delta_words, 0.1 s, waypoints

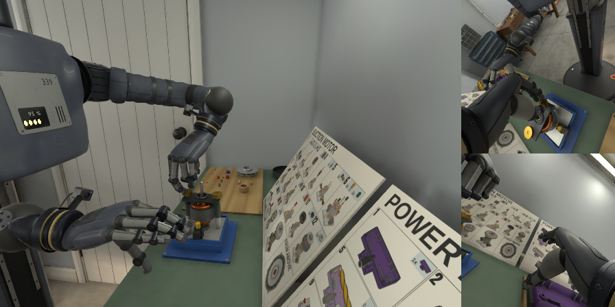R -110 246 313, 77 64 2, 64 -76 -11, 96, tips 15 -12 123, 21 106 124, 4 106 125, -13 107 122, -28 104 102. L -110 228 517, 0 100 2, 67 -1 75, 10, tips 15 -35 124, 24 -59 126, 7 -61 126, -10 -40 66, -21 -39 60. Base. Camera 372, 0 28 96, 100 1 0

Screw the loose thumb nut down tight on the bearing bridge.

R right 0 tipaway 0t500500500i500500500m500500500r500500500l500500500 L right 0 ccw 26 close 1t499500500i500500500m500504499r500500500l500500500 B500500500
